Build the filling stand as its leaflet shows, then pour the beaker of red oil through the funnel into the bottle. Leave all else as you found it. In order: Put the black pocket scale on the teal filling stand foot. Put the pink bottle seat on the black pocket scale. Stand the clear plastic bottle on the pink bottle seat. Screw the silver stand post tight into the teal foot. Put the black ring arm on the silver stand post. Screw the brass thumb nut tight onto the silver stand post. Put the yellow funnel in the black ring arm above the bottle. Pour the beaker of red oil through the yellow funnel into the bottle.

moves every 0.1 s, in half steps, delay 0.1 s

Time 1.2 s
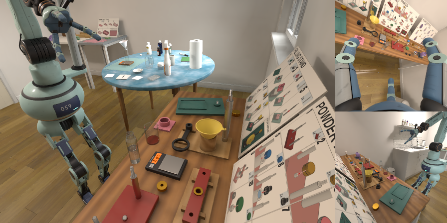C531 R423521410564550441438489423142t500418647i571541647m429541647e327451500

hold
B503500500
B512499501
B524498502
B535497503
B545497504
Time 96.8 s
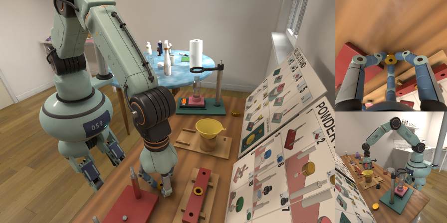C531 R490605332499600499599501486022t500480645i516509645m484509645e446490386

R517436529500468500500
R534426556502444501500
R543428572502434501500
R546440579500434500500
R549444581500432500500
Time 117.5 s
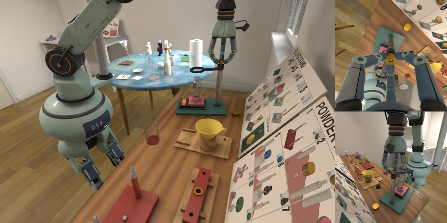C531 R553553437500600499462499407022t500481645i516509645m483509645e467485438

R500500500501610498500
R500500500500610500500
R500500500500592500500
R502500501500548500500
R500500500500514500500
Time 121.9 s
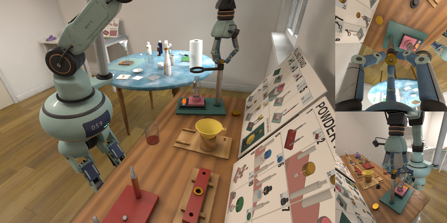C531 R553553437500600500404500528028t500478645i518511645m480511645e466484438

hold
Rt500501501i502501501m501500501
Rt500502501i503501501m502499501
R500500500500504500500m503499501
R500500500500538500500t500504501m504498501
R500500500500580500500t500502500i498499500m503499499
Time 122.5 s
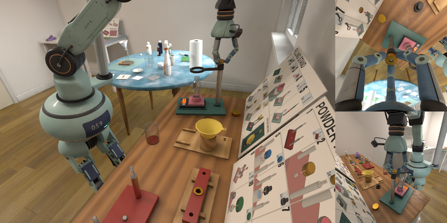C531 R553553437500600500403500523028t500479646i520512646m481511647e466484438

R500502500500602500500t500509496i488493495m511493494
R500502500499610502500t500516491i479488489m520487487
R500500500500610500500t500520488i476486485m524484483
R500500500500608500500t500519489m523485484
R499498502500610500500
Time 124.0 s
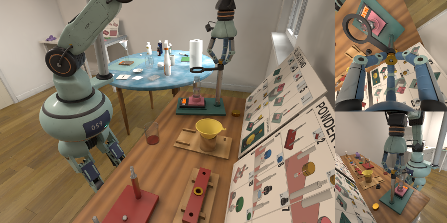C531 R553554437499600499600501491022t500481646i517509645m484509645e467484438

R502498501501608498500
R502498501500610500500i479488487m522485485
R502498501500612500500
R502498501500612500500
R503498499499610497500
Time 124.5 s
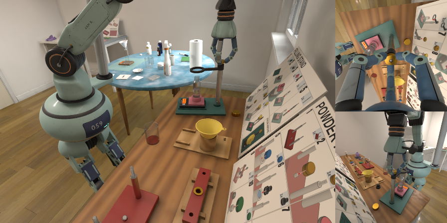C531 R553554437499600499543500409022t500481645i516510645m483508645e467485438

R503498499498608499500
R502498501500610500500i481487488
R501498498500612500500
R501498498500608500500
R500498500498610499500
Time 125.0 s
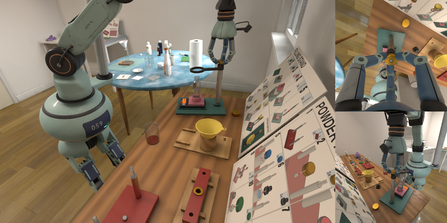C531 R553554437499600500444499417022t500481645i516510645m483508646e467485438

R500498500498606499500
R501498498500574500500
hold
R500498500500506500500i481486488
hold
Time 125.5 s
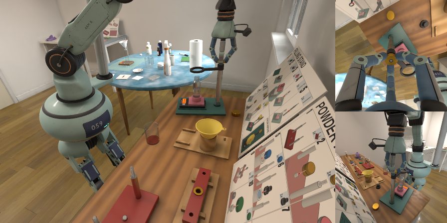C531 R553554437499600500403499477022t500481645i516510645m483508646e467485438

Rt500518491i482486489m521486486
Rt500512495i489491494m514491492
Rt500505498i495496498m506496497
Rt500499500i500501500m499500500
Rt500498500i502501500m498501500
Rt500497500i502501500m498501500
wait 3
R500500500500496500500t500499500i501500500m499501500
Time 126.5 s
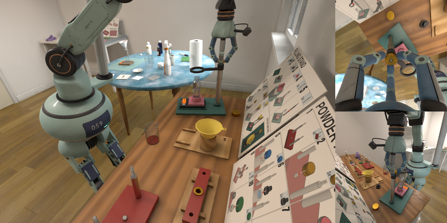C531 R553553437499600500403499477029t500477646i519511646m480510646e467484438

R500500500500462500500t500498500i502501500m498502500
R500500500500420500500i502501501
R500500500500396500500i502501501
R500500500500390500500m499501501
R500500500500390500500
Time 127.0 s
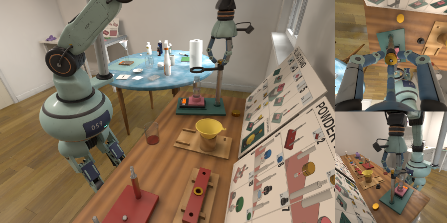C531 R553553437499600499433499426034t500475646i521512646m478512646e467484438

R500500500500390500500
R500500500500390500500t500499501
R500500500500390500500
R500500500500392500500
R500500500502390501500
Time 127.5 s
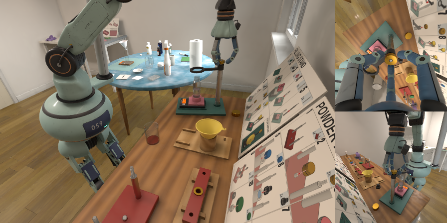C531 R553554437500600499530499405035t500474647i521512647m477512647e466484438

R500500500502390501500
R500500500500390500500
R500500500500390500500
R500500500500390500500
R500500500500392500500
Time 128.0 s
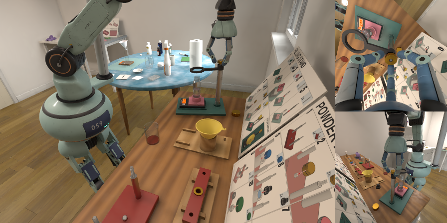C531 R553553437500600500598500478035t500474647i521512647m477512647e466484438

R500500500500390500500
R500500500499390502500
R500500500499392502500
R502500501500390500500
R500500500500388500500
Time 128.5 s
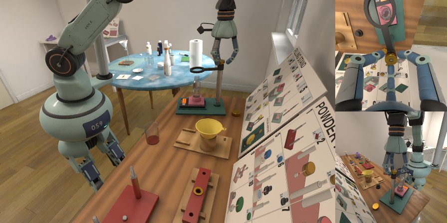C531 R553553437499600499568501573035t500474647i521512647m477512647e467485438

R500500500500390500500
R500500500500388500500
R500500500500390500500
R500500500500392500500
R500500500500390500500
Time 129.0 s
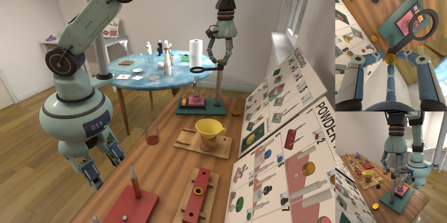C531 R553553437499600499471501596035t500474647i521512647m477512647e467484438

R500500500500390500500
R500500500500390500500
R500500500500392500500
R500500500500428500500
R500500500500472500500
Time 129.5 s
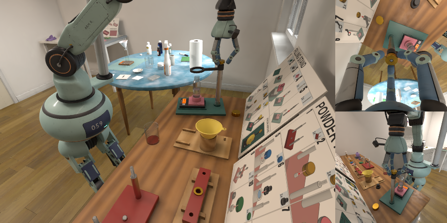C531 R553554437500600499404500528035t500474647i521512647m477512647e467484438

R500500500500494500500
hold
Rt500505500i497498500m504498500
Rt500506500i496498500m505498500
Rt500506500i496497500m505497500
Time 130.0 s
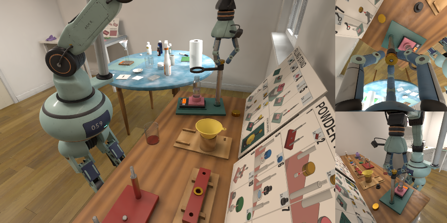C531 R553554437500600499402500522031t500477647i520512647m479512647e467484438

Rt500505500i496497500m505497500
Rt500504498i495497498m506497497
Rt500512494i485492492m515491491
R500502500500504500500t500518490i478488486m522488486
R500500500500538500500
R500498500500580500500t500519490i476486485m524487485
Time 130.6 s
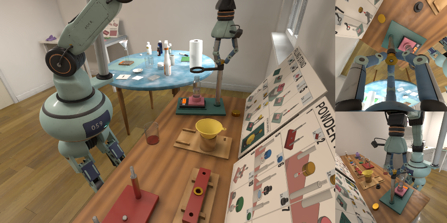C531 R553554437500600499403500523022t500482646i517510646m483509646e467484438

R500498500500604500500t500519490i475486484m524485484
R500498500500612500500
R498498499500610500500
R498498499500608500500m524485484
R500498500500610500500
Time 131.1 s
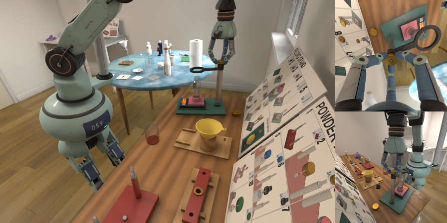C531 R553554437499600499459500591022t500482646i517509646m484510646e467484438

R500498500500612500500
R500498500500610500500
R499498502500610500500
R499500502500610500500
R500500500500610500500
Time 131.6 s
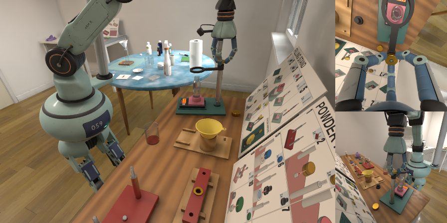C531 R553554437499600500558501582022t500482646i517509646m484510646e466484438

R500498500500612500500
R499498502500612500500
R499500502500610500500
R500500500500610500500
R500498500500610500500
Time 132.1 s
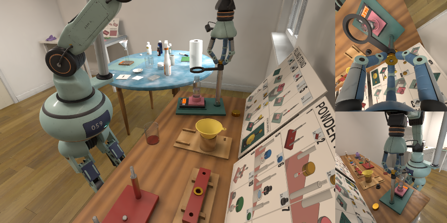C531 R552554437500600499600500492022t500482646i517509646m484510646e466484438

R500498500500610500500
R500500500500610500500i474487484
R500500500498610499500
R502498501498610499500
R502498501500612500500
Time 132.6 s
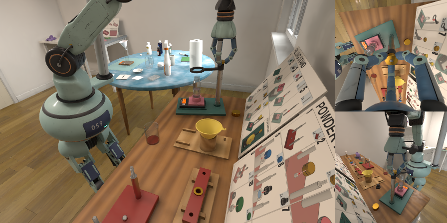C531 R552554437500600499543499410022t500482646i517509646m484510646e466484438

R500500500500612500500
R500500500500610500500
R500498500500608500500
R500498500500610500500
R500500500498612499500
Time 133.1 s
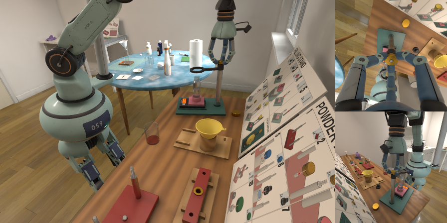C531 R553554437499600499444499417022t500482646i517510646m483509646e467485438

R500500500498608499500
R500498500500574500500
R500498500500530500500
hold
hold
